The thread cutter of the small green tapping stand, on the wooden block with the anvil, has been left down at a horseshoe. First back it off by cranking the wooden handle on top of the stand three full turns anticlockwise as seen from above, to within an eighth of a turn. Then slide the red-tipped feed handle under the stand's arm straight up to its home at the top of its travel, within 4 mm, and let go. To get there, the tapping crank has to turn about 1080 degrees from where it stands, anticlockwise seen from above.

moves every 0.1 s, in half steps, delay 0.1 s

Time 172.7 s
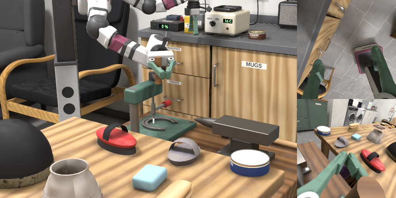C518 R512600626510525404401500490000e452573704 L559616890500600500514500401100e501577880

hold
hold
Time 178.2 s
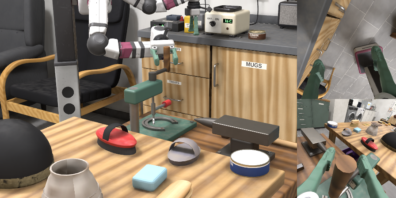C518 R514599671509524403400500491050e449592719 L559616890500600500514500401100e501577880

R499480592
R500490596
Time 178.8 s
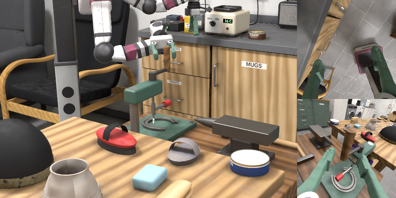C518 R513603695507527404400508495050e453606741 L559616890500600500514500401100e501577879

R499554494515514468500
R497552495515514468500
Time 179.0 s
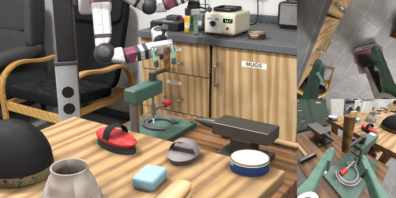C518 R513609694505531405402520501050e453606742 L559616890500600500514500401100e501577879

R497550495517514469500
R499550496517514469500
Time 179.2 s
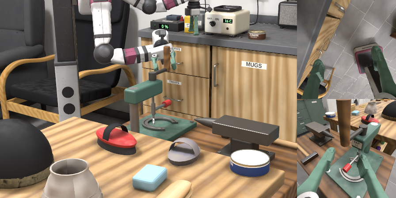C518 R513613694504535406404529506050e452607742 L559616890500600500514500401100e501577879

R499550494515516468500
R500550492515516468500
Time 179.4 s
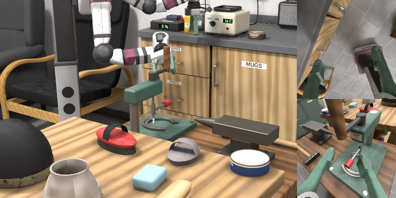C518 R513619693504540408409539513050e452606742 L559616890500600500514500401100e501577879

R500550490515514468500
R501548488515514467500
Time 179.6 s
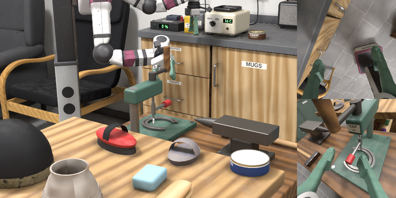C518 R513625692503545411415549521050e452606741 L559616890500600500514500401100e501577879

R499546484515514467500
R501546478517514469500
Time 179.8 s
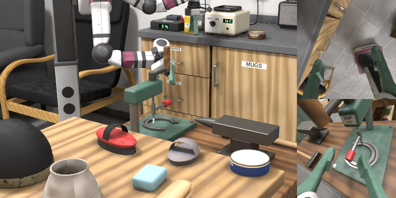C518 R513630691504549413424558529050e451606740 L559616890500600500514500401100e501577879

R502544470514512472500
R504544464511510478494
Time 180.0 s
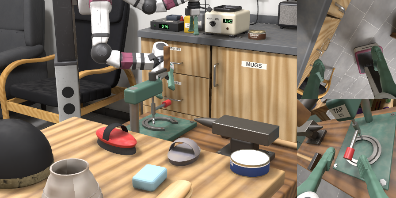C518 R513635688506554416433564536050e450605738 L559616890500600500514500401100e501577879

R505540460507506487500
R505534460
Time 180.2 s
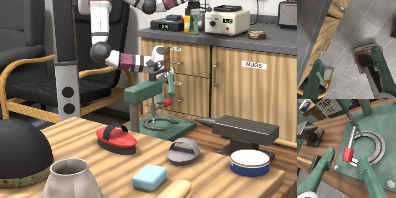C518 R513640684507556418440568542050e450604736 L559616890500600500514500401100e501577879

R501518476
R500504492
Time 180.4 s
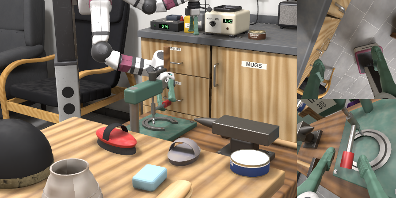C518 R514644680507557418442569543048e451603734 L559616890500600500514500401100e501577879

hold
R500498502500500500466
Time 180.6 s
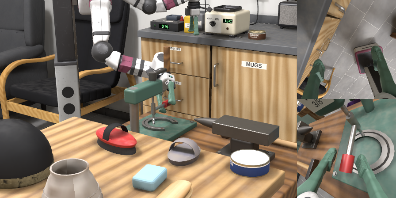C518 R514645679507557418442569543044e451603733 L559616890500600500514500401100e501577879

hold
hold
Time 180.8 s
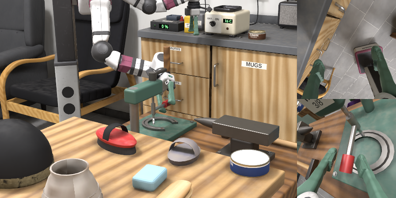C518 R514645679507557418442569543040e451603733 L559616890500600500514500401100e501577879

hold
hold
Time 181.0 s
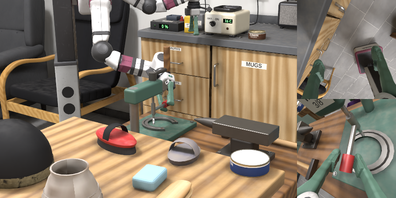C518 R514645679507558419442569544024e451603733 L559616890500600500514500401100e501577879

hold
hold
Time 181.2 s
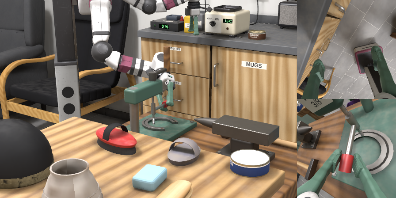C518 R514645679507558419442569544021e451603734 L559616890500600500514500401100e501577879

hold
hold
